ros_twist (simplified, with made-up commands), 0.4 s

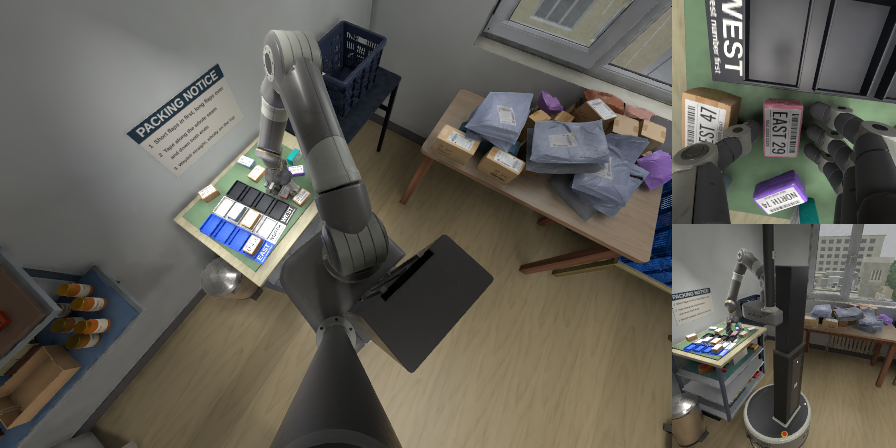R 553 -54 40, 0 0 -100, 89 45 0, 58, tips 0 -42 176, 30 40 178, 0 40 178, -30 40 178. Base. Camera -18 120 984, 27 -24 -93, -66 -75 0

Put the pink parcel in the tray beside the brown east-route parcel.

twist: {linear: {x: 0.000, y: 0.000, z: 0.000}, angular: {x: 0.00, y: 0.00, z: 0.00}}
gripper: {position: 0.047}
thumb: {thumb_x: 0.000, thumb_y: 0.013, thumb_z: 0.000}
index: {index_x: 0.000, index_y: -0.013, index_z: 0.000}
middle: {middle_x: 0.000, middle_y: -0.013, middle_z: 0.000}
ring: {ring_x: 0.000, ring_y: -0.012, ring_z: 0.000}
cmd_vel: {linear: {x: 0.000, y: 0.000}, angular: {z: 0.000}}
